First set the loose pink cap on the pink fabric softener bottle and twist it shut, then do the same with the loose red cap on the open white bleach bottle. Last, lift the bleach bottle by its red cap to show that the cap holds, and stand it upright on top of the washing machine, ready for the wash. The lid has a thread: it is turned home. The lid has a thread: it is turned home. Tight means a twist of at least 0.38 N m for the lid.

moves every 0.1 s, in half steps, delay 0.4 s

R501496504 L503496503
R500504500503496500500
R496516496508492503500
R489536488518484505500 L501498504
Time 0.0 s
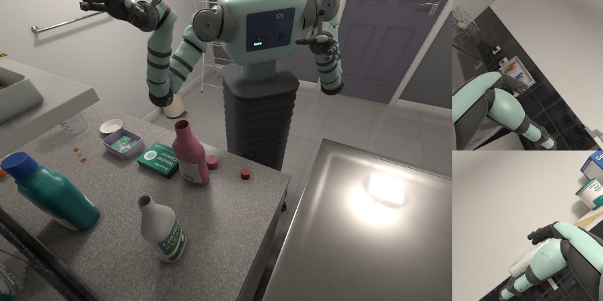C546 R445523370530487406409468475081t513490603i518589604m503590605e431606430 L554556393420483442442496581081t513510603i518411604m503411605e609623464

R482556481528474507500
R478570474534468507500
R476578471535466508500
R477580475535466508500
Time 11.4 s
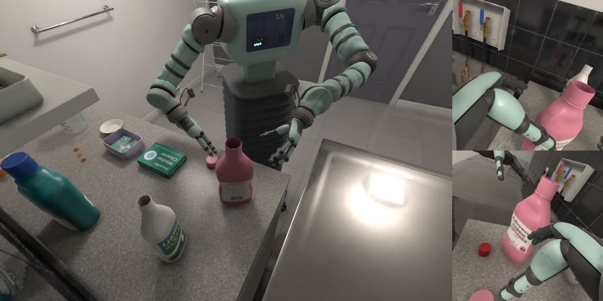C546 R477621376532594509551491414081t513489603i518589604m503589606e425613452 L522607351413548488486500599081t513510603i518411604m503411605e612587430

R503546506495492513500
R503528503
hold
hold
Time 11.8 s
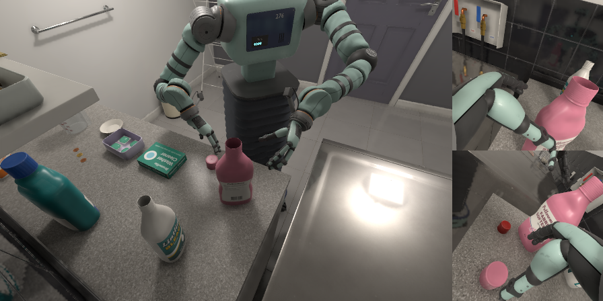C546 R478633385506600502565497424081t513489603i518589604m503589606e426616461 L522608351414550489487500599081t513510603i518411604m503411605e610585429

hold
hold
hold
hold
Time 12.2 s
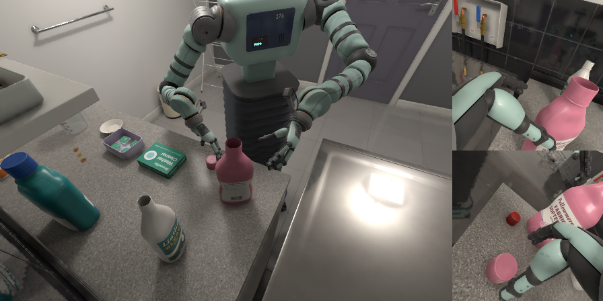C546 R478640386501600500568500427081t513489603i518589604m503589606e430619463 L521608351414550489487500599081t513510603i518411604m503411605e610585429

L503494503
L503494506
L503494506
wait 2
R500510503t500507502i500498501m500498500 L492504500
R500524503t500509501i500495501m500495499 L480510499
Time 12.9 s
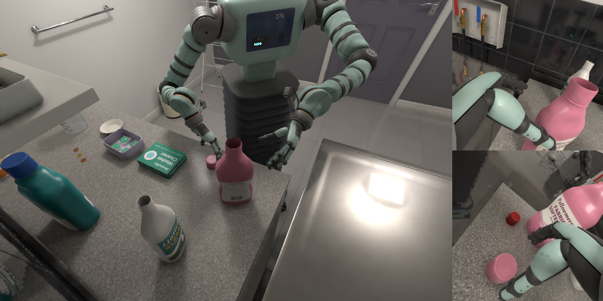C546 R478640386501600500568499427081t513489603i518589604m503589606e430619463 L522607351414550489487500599081t513510603i518411604m503411605e611585430

R500538503 L463518499499500499500
R501546501499500501500i500496500m500496500 L449526495
R500546503i500500499m500494500e525518515 L444530495
R500538503t500501500m500495500e522516512 L444530495
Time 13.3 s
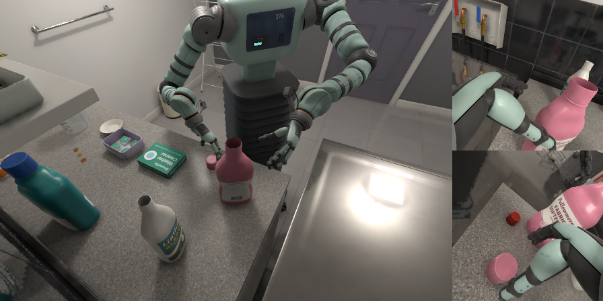C546 R478641386501600500568499427081t513490604i518589604m503589606e430619464 L521608351414550489487500599081t513510603i518411604m503411605e610585429

R501526501i500503498e514510506 L451526497
R501514501i500503498e508504503 L463520499
R503504503i500503498 L476512501
Rt500503500i500506498m500499500 L486506502e476492498
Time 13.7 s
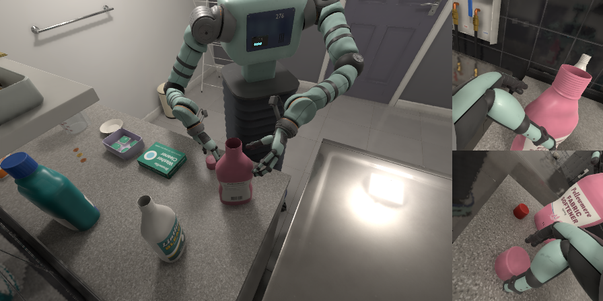C546 R477651386500600500568500427070t513498604i518580607m503583605e434623468 L511614349414550489487500599081t513510603i518411604m503411605e599588428

Rt500509501i500502500m500497501
Rt500499500i500503498m500500501 L501498501
Rm500501500
Ri500500499
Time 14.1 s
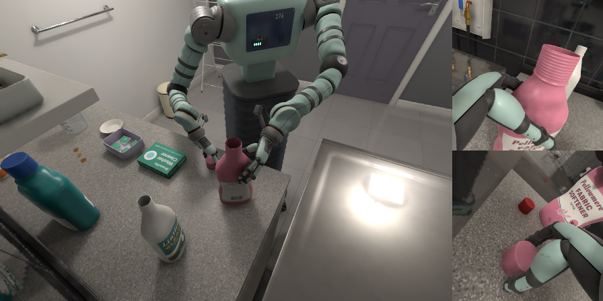C546 R477656386500600500568499427068t513499604i517579607m503580605e436624469 L502619348414550489487500599081t513510603i518411604m503411605e588588429

Rt500502500m500498500
Rt500505500i500495500m500495500
hold
Rt500505500i500496500m500495500
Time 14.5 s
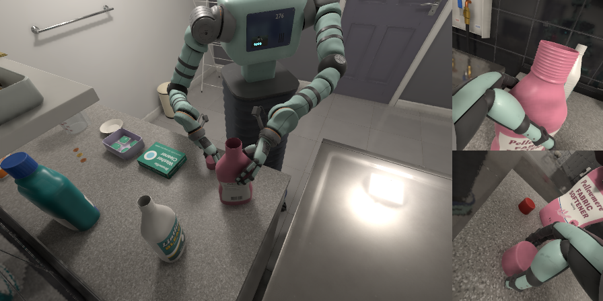C546 R477656386500600499568499427066t513501605i517581606m503579606e436624469 L501620348414550489487500599081t513510603i518411604m503411605e586587428

Rt500505500i500496500m500495500
Ri500496500m500495500
Rt500504500i500496500m500495500
Rt500504500i500496500m500495500
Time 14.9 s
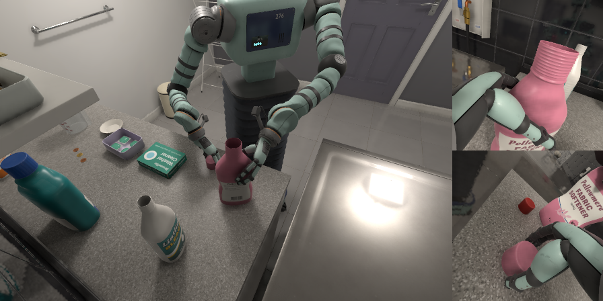C546 R477656386500600499568499427060t513504605i517578605m503575605e436624469 L501620348414550489487500599081t513510603i518411604m503411605e586587428

Rt500504500i500496500m500495500
Rt500504500i500496500m500495500
Rt500499500i500495500m500500499
Ri500495500
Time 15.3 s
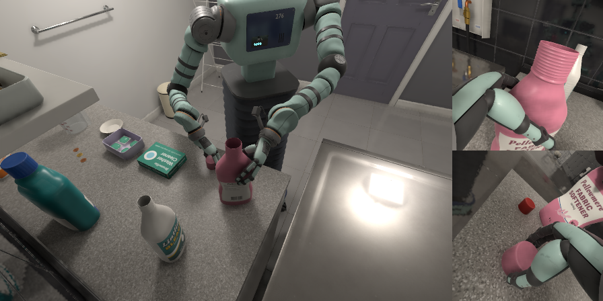C546 R477656386500600499568499427051t513508605i517573605m504570605e436624469 L501620348414550489487500599081t513510603i518411604m503411605e586587428

Ri501500500m500499500
Rt500509500i500497500m500497500
Rt501516498i500493499m500494499
Rt501520497i499489499m500493499
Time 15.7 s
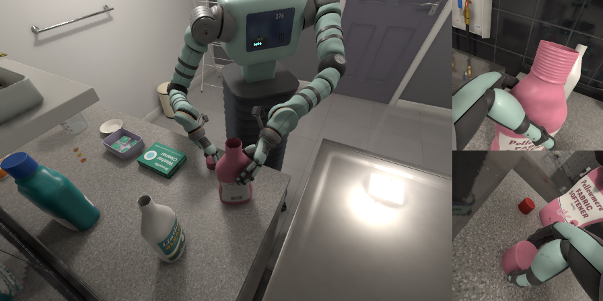C546 R477656386500600499568499427045t513510605i517569605m503567606e436624469 L501620348414550489487500599081t513510603i518411604m503411605e586587428

R501494501t501518497i500489498
R503482503t501518497i500488498m500491498
R501468501
R501446499
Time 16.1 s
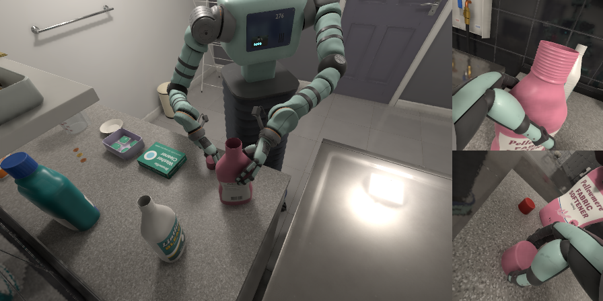C546 R477656386500600499568499427044t513511605i518567606m503566605e436624469 L501620348414550489487500599081t513510603i518411604m503411605e586587428

R502426493
R501416480e471472445
R500410465e473468430
R499408452e475458417
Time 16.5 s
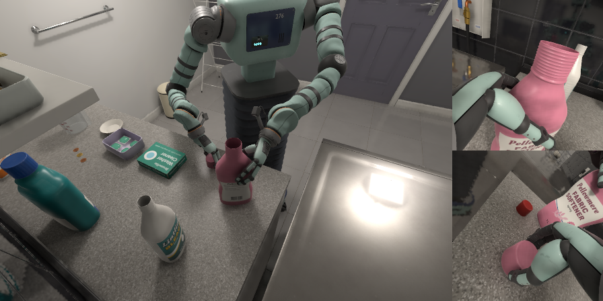C546 R477653386500600499568499427042t513511605i518567605m503566605e435623468 L501620348414550489487500599081t513510603i518411604m503411605e586587428

R500410445e478452411
R499412446500496500500e482448416
R499414452500492500500e487446425
R500420465500486500500e491448437
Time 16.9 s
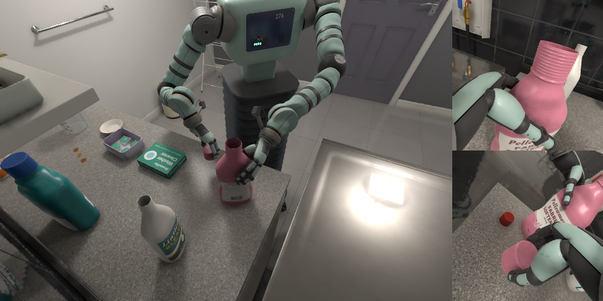C546 R477635381500600499568500427042t513511605i518567605m503565605e428617457 L501620348414550489487500599081t513510603i518411604m503411605e586587428

R502428476499476499500
R500436486499468499500
R500440492500464500500
R502442493500464500500 L501496504
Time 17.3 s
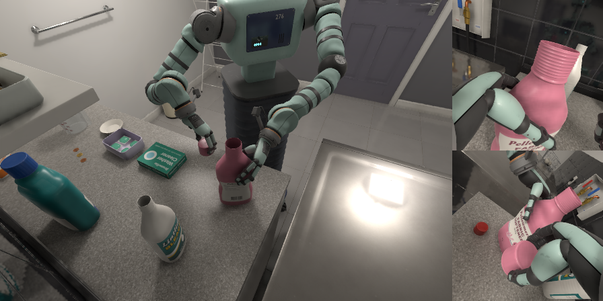C546 R477617368500600500570500429042t513511605i518567605m503565605e424605438 L501620348414550489487500599081t513510603i518411604m503411605e587587428

R503442494500464500500e506460462
R502442496500462500500
R503442494500462500500
R504444493500462500500
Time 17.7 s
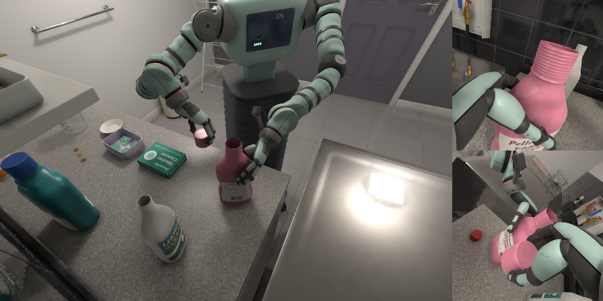C546 R477603364500600500584500446042t513511605i518567605m503565605e423594428 L501620348414550489487500599081t513510603i518411604m503411605e587588428

R510448490499462499500
R527460483499462499500
R545474475499460501500
R563488468499458501500e572482436
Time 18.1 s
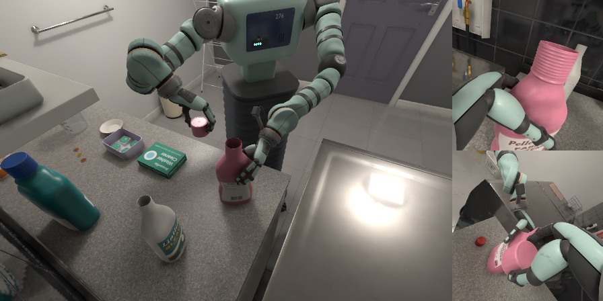C546 R477590362500600500596500473042t513511605i518567605m503565605e424584420 L501620348414550489487500599081t513510603i518411604m503411605e587587428

R573498464500460500500e583490439
R568506467500466500500
R555508474497476500500
R537512484497486500500
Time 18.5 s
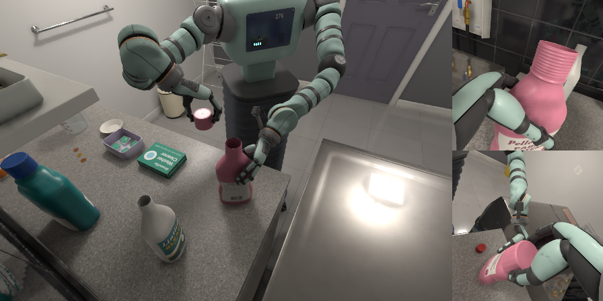C546 R482582358500600500600500503042t513511605i518567605m503565605e431575409 L500620348414550489487500599081t513510603i518411604m503411605e587587428

R523514492
R513512496
R507506499
hold
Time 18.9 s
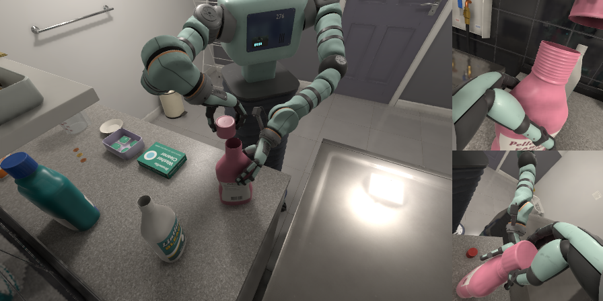C546 R496584350500600501596500528042t513511605i518567605m503565605e447573399 L501620348414550489487500599081t513510603i518411604m503411605e587588428

R504498502
hold
hold
hold
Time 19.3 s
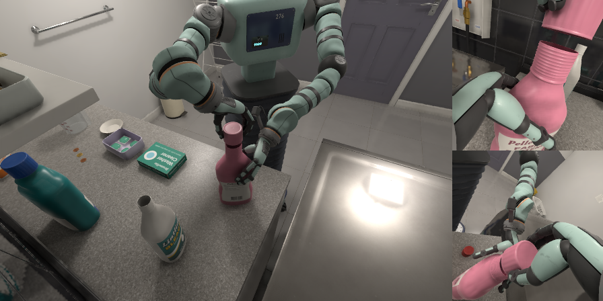C546 R500587348500600500595500531042t513511605i518567605m503565605e451574397 L500620348414550489487500599081t513510603i518411604m503411605e587588428

hold
R501496507
hold
hold
hold
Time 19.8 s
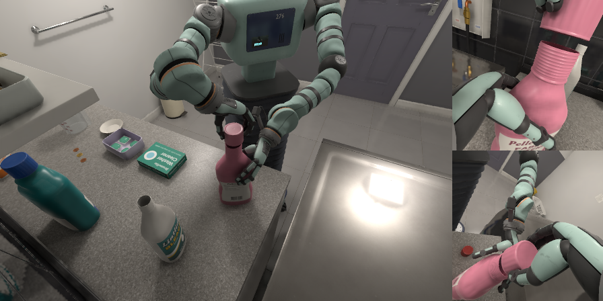C546 R500587348500600500595500530042t513511605i518567605m503565605e451574397 L501620348414550489487500599081t513510603i518411604m503411605e587588428

R500502503
R500506503
R500508503
R499508501
R500508503
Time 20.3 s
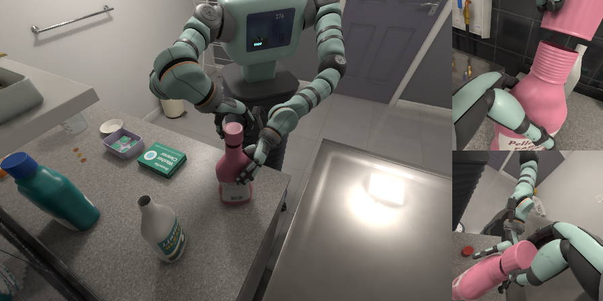C546 R500587348500600500595500530042t513511605i518567605m503565605e451575397 L501620348414550489487500599081t513510603i518411604m503411605e587588428

R501506504t500519496i498488498m501492498
R503504503
R501504501
R500502503
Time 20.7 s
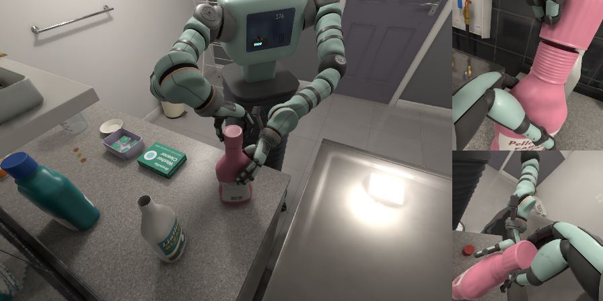C546 R499589348500600500595500530042t513511605i518567605m503565605e451576398 L501620348414550489487500599081t513510603i518411604m503411605e587588428

R501498504
hold
hold
R501498504t501521496i500487498 L498496507t500495501i500505501m500505500
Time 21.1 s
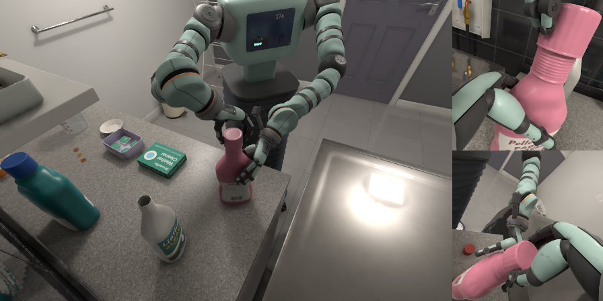C546 R499591348501600500595500530042t513511604i516567605m503565605e451577398 L501620348414550489487500599081t513510603i518411604m503411605e587588428

R501502504 L497496508
R501506504m501491498 Li500505501m500505500e496492496
R500506503 L500496506t500494500i500505500m500505500
R500508503 Li500505500m500505500
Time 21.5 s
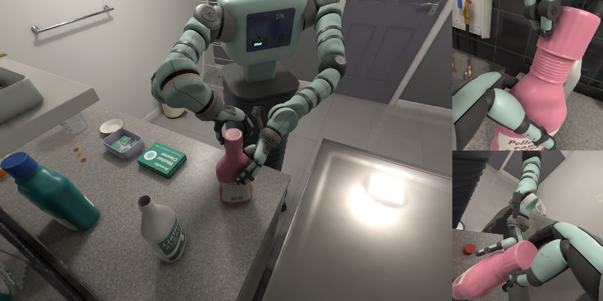C546 R499592348501600500595500530042t513511604i516567605m503565605e451577398 L501620348414550489487500599081t513510603i518411604m503411605e587588428

R503508503 Lt500495500i500504500m500505500
R503508503 Lt500495500i500504500m500505500
R501508504 Lt500494500i500504500m500505500
R501508504 Lt500494500i500499500m500499500
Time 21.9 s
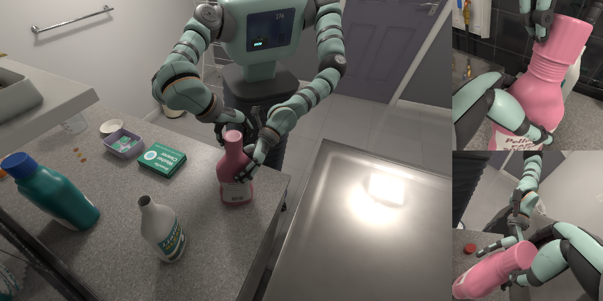C546 R499593348501600500595500530042t513511604i517567605m504565605e451578398 L500620348414550489487500599075t513504604i518418606m503417605e586587428

R501508504500502500500 Lt500499500i500499500m500501500
R501506504500512500500 L501496504t500492500i500505500m500503500
R500504503500530500500e494526511 Lt500484500i500512501m500507500
R500500503499560501500 L501492504t501478498i500515500m500508499
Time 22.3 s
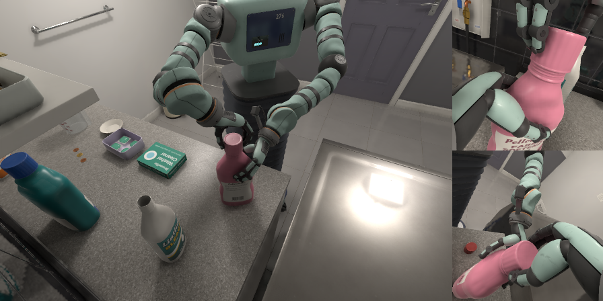C546 R499596348501600500595499530042t513511604i517567605m504565605e451580399 L500620348414550489487500599063t513498604i518423605m503421605e586587428

R498496504500584503500 L501488504e500488494
R497494503500596500500e465534536 L501484504t502479498m500509499
R498492504499602499500 L501484504
R501494504500604500500e472514526 L504486504
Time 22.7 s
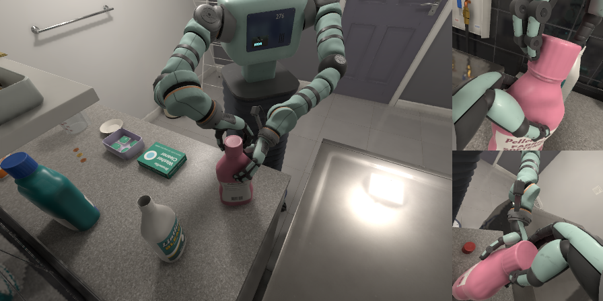C546 R499598348501600500598499520042t512511604i517567605m504565605e450584401 L500620348414550489487500599060t513495604i518423605m503421605e586587428

R503496506500602500500
R503498506500602500500e491492503
R503500506500602500500
R501498504501602501500 Lt506479498i499513500
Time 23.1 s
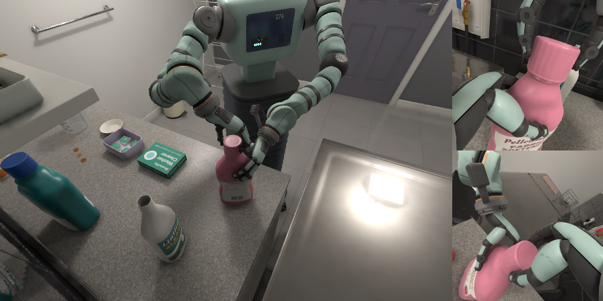C546 R499597348500600500588500452042t512511604i517567605m504565605e442590408 L499618348414550489487500599058t511494605i518424606m503422605e587586427

R501498504501600501500e530468464
R504498504500600500500
R505498506500598500500t503522496e527404453
R504496504499580501500e516378461
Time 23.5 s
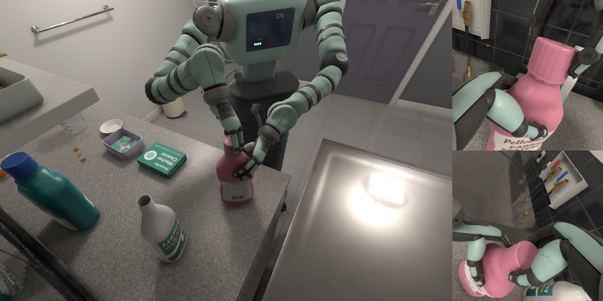C546 R499597348500600500529500404042t512511604i517567605m504565605e439588409 L500618348414550489487500599058t510494604i518425606m503422605e587585427

R500496506500560500500e519398474
R498496507501532499500
R500496506501510499500
hold
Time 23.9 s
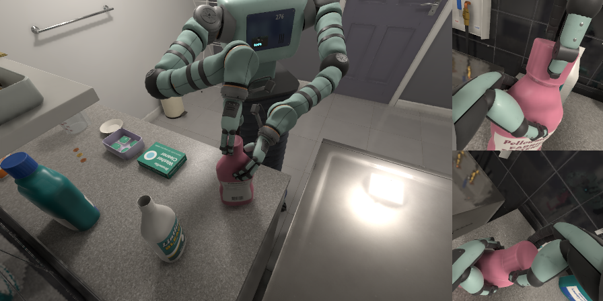C546 R499597348500600500456500410042t512511604i517566605m504565605e445575400 L500618348414550489487500599058t510495605i517425606m502423605e587586427

R501498504 Lt507478498m501508500
Rt501517498i500490499m500494499 Lt507474496i500515499m501509499
Rt500506500i500497500m500498500 Lt507467494i500520498m501512499
Rt500499500i500501500m500501500 Lt507466493
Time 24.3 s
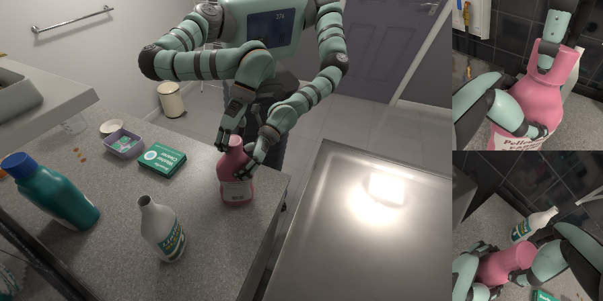C546 R499597348500600500433500426042t513511604i517566605m504565605e447561397 L500618348414550489487500599058t511495605i517425606m503423605e587586427

Rt500499500m500501500 L503492506t507465493i500522498m501513499
Rt500498500i500502500m500502500 Lt507465492
Rt500498500i500502500m500502500
R501496504t500495500i500506500m500506500
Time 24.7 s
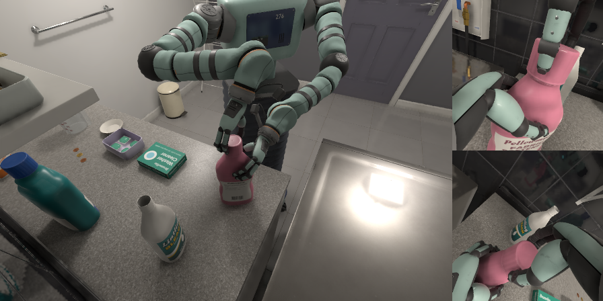C546 R499597348500600500433500426043t513511605i517567605m504566605e447561397 L500618348414550489487500599057t512494605i517426606m503423605e587586428

Rt500491500i500511500m500511500
Ri500508500
Lt503466492i499522497
R501494504499498501500
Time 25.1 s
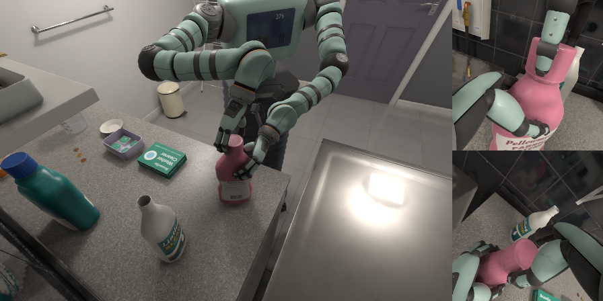C546 R499597348500600500433500426048t513508605i517569605m504568605e447561397 L500618348414550489487500599056t514494605i517426606m503424605e587586428

R503494503499482501500e487508507
R503494503500458500500
R503494503500432500500t500501500e461544526
R503494503500412500500e456560535 Lt502466493
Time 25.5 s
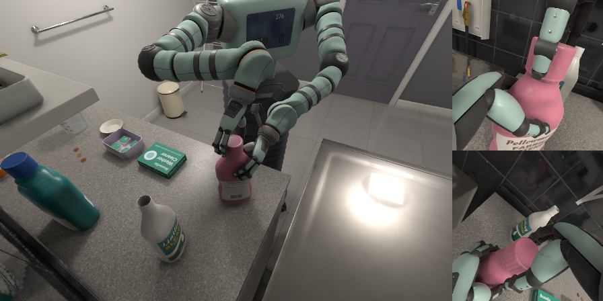C546 R499597348500600500433500426065t513500605i517579605m504578605e447561397 L500618348414550489487500599056t515493605i517425606m503423605e587586427

R503494503500402500500
R501496504500400500500
R503496506499402499500e468536533
R503496503499402499500
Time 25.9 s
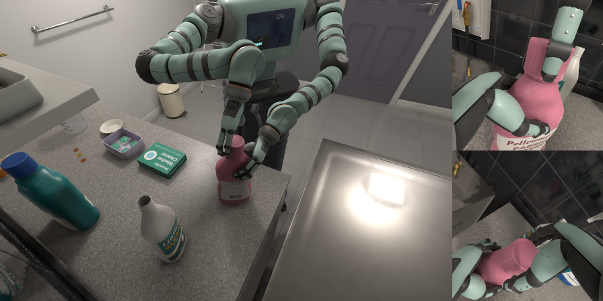C546 R499597348500600500458500409067t513499605i517579605m504579605e442566400 L500618348414550489487500599056t514493605i516425605m503423605e587586427

R503498503499400501500
R503496503499400501500e513522499
R504496504500400500500
R503496506500400500500
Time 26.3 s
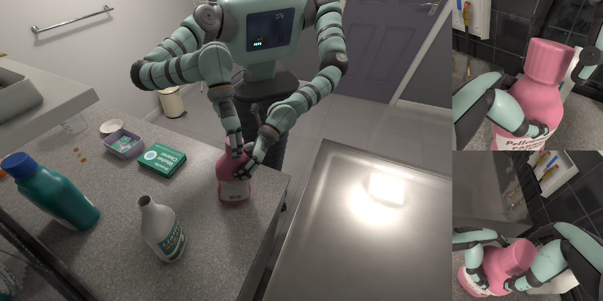C546 R499596348500600500531500405066t513500605i517579605m504579605e432576408 L500618348414550489487500599057t512494605i516426605m503423605e587586427

R503496506500402500500
R503496506500406500500
R503496506497422500500
R504496504497446500500
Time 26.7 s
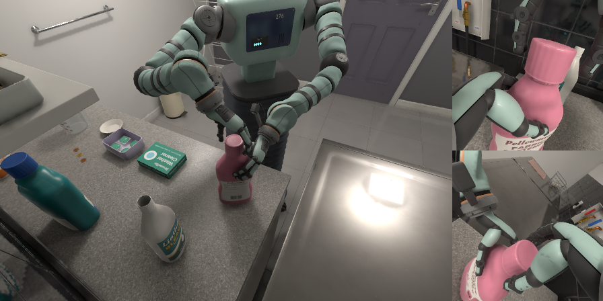C546 R499596348500600500588500452066t513500605i517579605m504579605e434580408 L500618348414550489487500599057t512494605i516426605m503423605e587585427

R501496504500472500500
R500494506
hold
hold
